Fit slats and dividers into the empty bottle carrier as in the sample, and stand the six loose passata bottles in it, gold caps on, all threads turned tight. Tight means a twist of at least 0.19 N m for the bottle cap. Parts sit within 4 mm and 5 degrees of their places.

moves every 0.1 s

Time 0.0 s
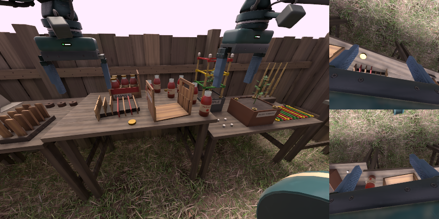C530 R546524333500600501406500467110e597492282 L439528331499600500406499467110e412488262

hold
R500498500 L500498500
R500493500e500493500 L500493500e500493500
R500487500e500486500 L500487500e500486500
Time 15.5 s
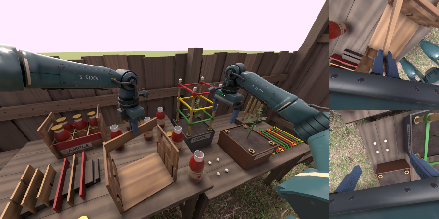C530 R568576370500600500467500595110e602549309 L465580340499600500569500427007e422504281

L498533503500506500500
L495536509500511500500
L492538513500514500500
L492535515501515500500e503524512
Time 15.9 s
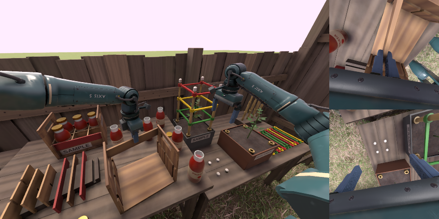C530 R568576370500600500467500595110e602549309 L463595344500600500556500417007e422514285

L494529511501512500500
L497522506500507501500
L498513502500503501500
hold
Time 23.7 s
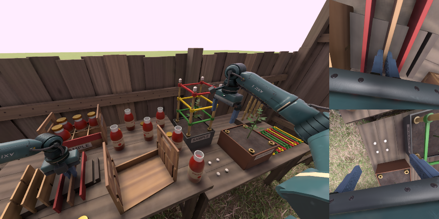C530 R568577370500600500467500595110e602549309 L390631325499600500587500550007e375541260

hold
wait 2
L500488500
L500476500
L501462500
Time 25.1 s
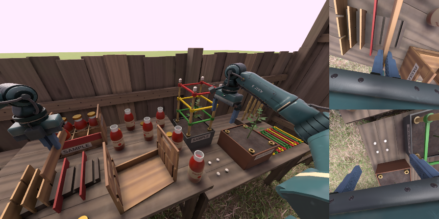C530 R568576370500600500467500595110e602549309 L394581325499600501590500544007e375519252

L541469498499518500500
L549482497500522500500
L553492497500523499500
L554498496500524499500
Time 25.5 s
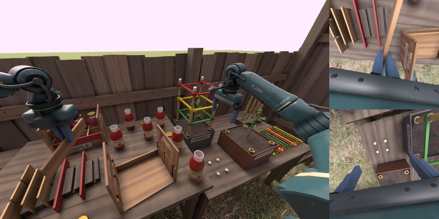C530 R568576370500600500467500595110e602549309 L414572323499600500599501515007e380514256

L555500496500525500500e517493519
L555500496500524500500e520492520
L554500497500524499500e522494521
L554500496500524499500
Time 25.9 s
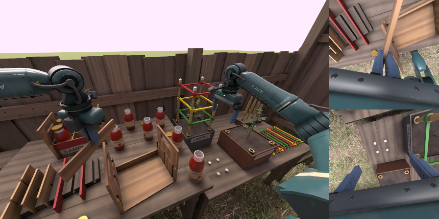C530 R568577370500600500467500595110e602549309 L438573322499600500598501478007e388512265

L555500496500524500500
L555499496500524500500
L554499497500524499500
L552500497500523499500
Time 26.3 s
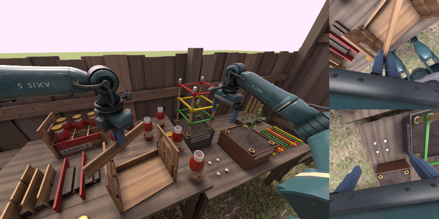C530 R568576370500600500467500595110e602549309 L461572320499600500583501445007e401511275

L548501497500522500500
L534507498500515500500
L517512499501507499500
L505510499
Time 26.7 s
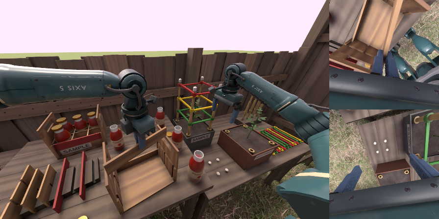C530 R568577370500600500467500595110e602549309 L476575319499600501569501427007e411513281

L500503499500501500500
L500500500
hold
L500502500
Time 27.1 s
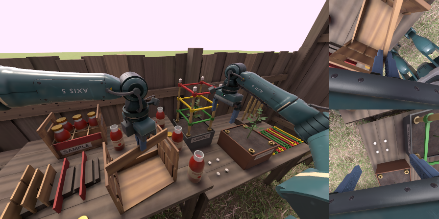C530 R568576370500600500467500595110e602549309 L476576318499600501568501427007e411513282

L500511500
L500522498500501500500
L502531494500505500500e501510505
L505536490500510500500
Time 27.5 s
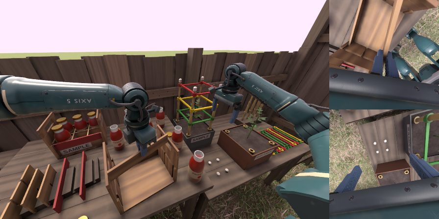C530 R568576370500600500467500595110e602549309 L477585317499600500566501425007e411516283

L507537486500515500500
L508535485500516500500
L505529489500512500500
L503523494500507500500
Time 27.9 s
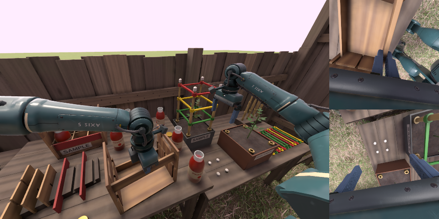C530 R568577370500600500467500595110e602549309 L480600312500600500549501413007e412523286

L501513498
hold
hold
L499505500
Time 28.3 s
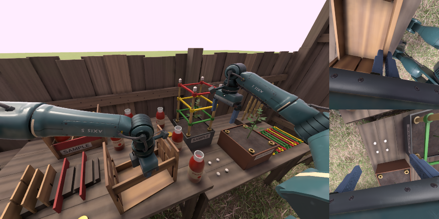C530 R568577370500600500467500595110e602549309 L480603311500600501547501412007e412525287

L499510500500499500500
L499513500
L500513500
L500513500
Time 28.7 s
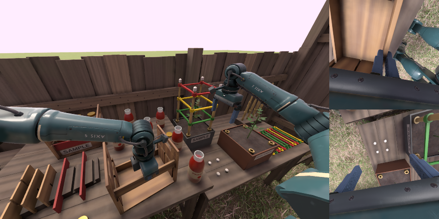C530 R568577370500600500467500595110e602549309 L480609311500600500547501412007e413528287

L499515500
L499521500
L499527500
L499530500
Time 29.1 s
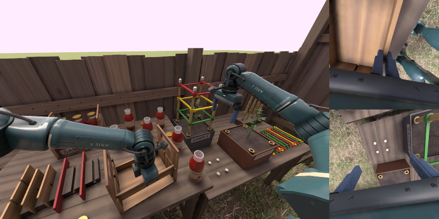C530 R568577370500600500467500595110e602549309 L480618312500600501547501412007e414533289

L499531500
L499528499e508513504
L499524499
L499518499
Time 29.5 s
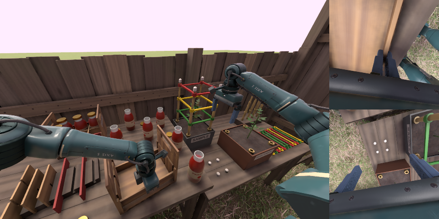C530 R568577370500600500467500595110e602549309 L480630312500600501547501412007e416539290

L499514499
L499507500
hold
hold
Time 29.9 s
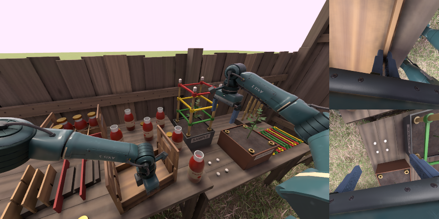C530 R568577370500600500467500595110e602549309 L480631312500600501547501412007e417541291

L499504500500500501519
hold
L500502500
hold
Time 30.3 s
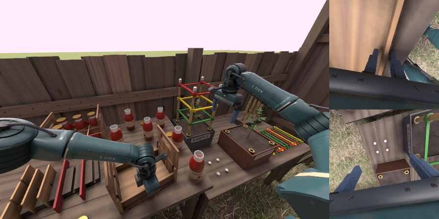C530 R568577370500600500467500595110e602549309 L480632312499600501547501412026e417541291

L500497500
L500489500
L500477500
L500463500
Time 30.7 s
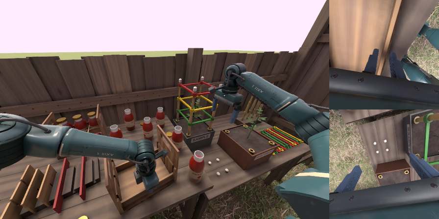C530 R568577370500600500467500595110e602549309 L480625311499600501547501412026e416538290

L499453501
L497448501500498500500
L495447501499497500500
L491448502499495500500
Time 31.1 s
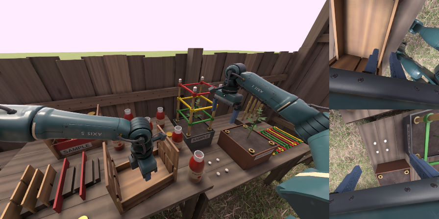C530 R568577370500600500467500595110e602549309 L478603312499600500550501413026e412526287

L487449503500492500500
L480452504500489500500
L473456506500485500505e482476481
L465463509500480500500
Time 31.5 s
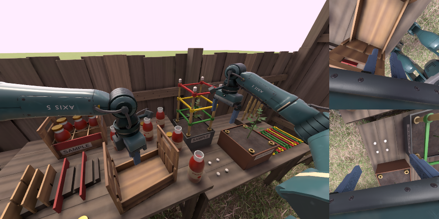C530 R568577370500600500467500595110e602549309 L468583314499600501566501425031e404516279

L459471510500477500505
L453482510499474500500
L449491511499471500503
L447498512500470500500
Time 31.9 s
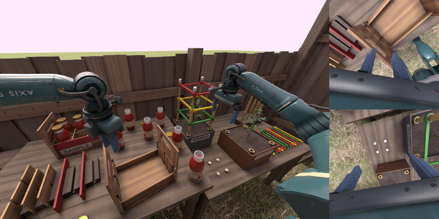C530 R568577370500600500467500595110e602549309 L448576319500600500590500457036e393513270

L447500512500470501503
L448501512500471501500e483500482
L448500512500471501503
L447500512500470500500
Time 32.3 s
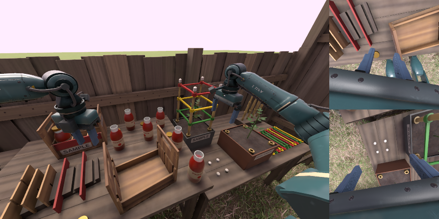C530 R568577370500600500467500595110e602549309 L425576324499600500600501500042e385513262

L448502511500471500503
L450509511500472501500
L454518510500474501500
L464532508500479500500
